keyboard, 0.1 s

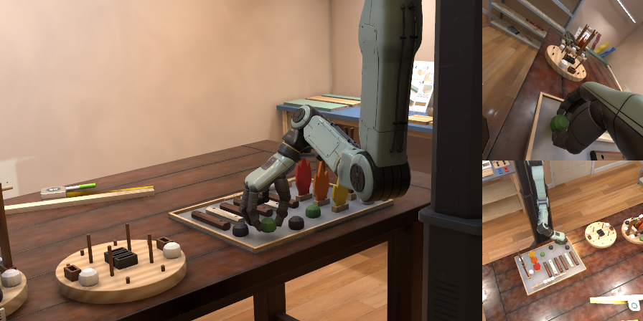R 39 548 1537, 0 100 0, -96 0 -29, 31, tips 20 31 148, 31 82 149, 8 81 149, -13 49 73. Base. Camera 1504, -1 25 97, 100 5 0

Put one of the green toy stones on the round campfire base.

> a15 r12 s3 e1 x15
